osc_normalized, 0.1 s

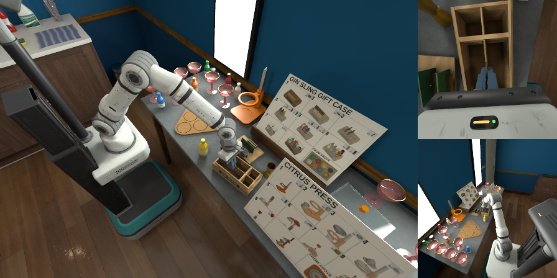R 398 -509 51, 3 -26 -97, -99 -11 0, 2. Base. Camera 8 -796 857, 40 47 -79, 77 -64 0

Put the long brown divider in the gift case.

[0.000, 0.000, -0.009, 0.000, 0.000, 0.000, 0.99, 0.000, 0.000, 0.000]
